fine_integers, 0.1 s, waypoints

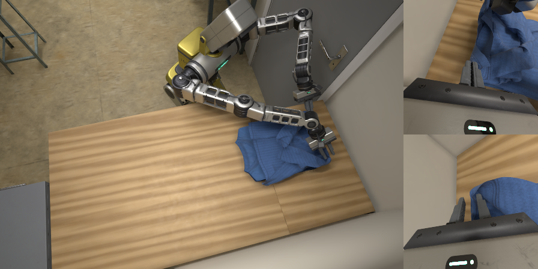R 752 -9 116, 77 0 -64, -37 -82 -45, 27. L 571 116 119, 68 -25 -68, -50 -85 -19, 3. Base. Camera 537 -679 1223, -23 30 -93, 75 66 3
75164,-942,11650,-25082,7951,-11747,2662,57112,11649,11857,27202,-8537,12318,334,0,0,0

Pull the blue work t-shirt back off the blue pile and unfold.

75216,-962,11874,-25070,7854,-11712,3563,57111,11647,11859,27210,-8534,12325,204,1,3,-1
